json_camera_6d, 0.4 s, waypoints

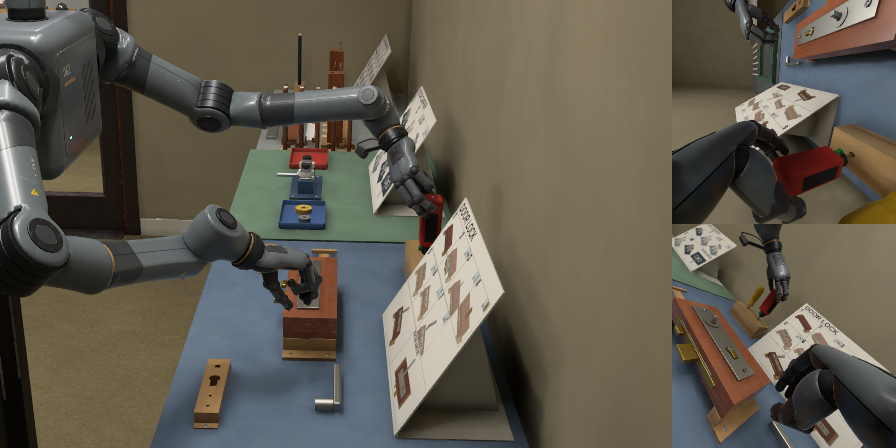R -71 133 1543, 23 86 46, 88 -39 28, 16, tips 17 31 124, 25 63 125, 6 63 125, -13 40 66. L 193 -47 1803, 69 69 21, 17 -45 88, 61, tips 18 -8 124, 27 -85 125, 6 -85 125, -13 -41 65. Base. Camera 826, 3 -93 -37
{"right": {"position": [-0.071, 0.133, 1.543], "rotation": [-0.422, -0.339, 0.841, 0.877, -0.387, 0.285], "gripper": 0.016, "thumb": [0.017, 0.031, 0.124], "index": [0.025, 0.063, 0.125], "middle": [0.006, 0.063, 0.125], "ring": [-0.013, 0.040, 0.066]}, "left": {"position": [0.193, -0.047, 1.803], "rotation": [-0.698, 0.573, 0.429, 0.173, -0.447, 0.878], "gripper": 0.061, "thumb": [0.018, -0.008, 0.124], "index": [0.027, -0.085, 0.125], "middle": [0.006, -0.085, 0.125], "ring": [-0.013, -0.041, 0.065]}, "base": [0.000, 0.000, 0.000]}

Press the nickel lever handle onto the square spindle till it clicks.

{"right": {"position": [-0.058, 0.149, 1.540], "rotation": [-0.356, -0.402, 0.844, 0.914, -0.337, 0.225], "gripper": 0.020, "thumb": [0.017, 0.029, 0.124], "index": [0.025, 0.065, 0.125], "middle": [0.006, 0.065, 0.125], "ring": [-0.013, 0.040, 0.066]}, "left": {"position": [0.193, -0.071, 1.792], "rotation": [-0.698, 0.573, 0.429, 0.172, -0.447, 0.878], "gripper": 0.058, "thumb": [0.017, -0.010, 0.124], "index": [0.027, -0.084, 0.125], "middle": [0.006, -0.083, 0.125], "ring": [-0.013, -0.040, 0.067]}, "base": [0.000, 0.000, 0.000]}
